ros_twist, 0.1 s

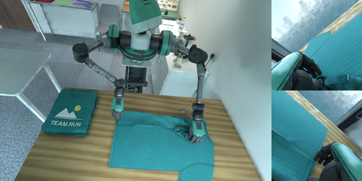R 566 -107 70, -1 -1 -100, 100 0 -1, 39, tips 15 20 124, 21 74 125, 4 74 125, -12 75 122, -27 77 109. L 701 381 33, 21 1 -98, -98 0 -21, 8, tips 15 -35 124, 21 -58 125, 4 -59 125, -13 -58 121, -28 -59 109. Base. Camera 992 -67 829, -64 6 -76, -2 99 10

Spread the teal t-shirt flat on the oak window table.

right_twist: {linear: {x: 0.000, y: 0.000, z: 0.000}, angular: {x: 0.00, y: 0.00, z: 0.00}}
right_gripper: {position: 0.040}
right_thumb: {thumb_x: 0.000, thumb_y: 0.000, thumb_z: 0.000}
right_index: {index_x: 0.000, index_y: 0.000, index_z: 0.000}
right_middle: {middle_x: 0.000, middle_y: 0.000, middle_z: 0.000}
right_ring: {ring_x: 0.000, ring_y: 0.000, ring_z: 0.000}
right_little: {little_x: 0.000, little_y: 0.000, little_z: 0.000}
left_twist: {linear: {x: 0.006, y: 0.003, z: -0.002}, angular: {x: 0.00, y: 0.00, z: 0.00}}
left_gripper: {position: 0.012}
left_thumb: {thumb_x: -0.001, thumb_y: 0.022, thumb_z: -0.003}
left_index: {index_x: 0.005, index_y: -0.025, index_z: -0.003}
left_middle: {middle_x: -0.002, middle_y: -0.022, middle_z: 0.005}
left_ring: {ring_x: 0.000, ring_y: -0.025, ring_z: 0.000}
left_little: {little_x: -0.001, little_y: -0.023, little_z: 0.000}
cmd_vel: {linear: {x: 0.000, y: 0.000}, angular: {z: 0.00}}
